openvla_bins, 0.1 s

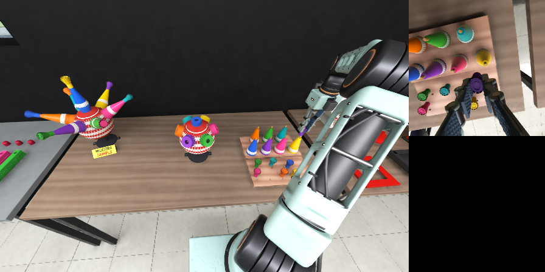R 469 -40 703, -1 70 71, 99 -8 9, 19. Base. Camera 661, 0 -70 -71

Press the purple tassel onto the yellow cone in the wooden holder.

132 128 133 128 129 129 29 128 128 128
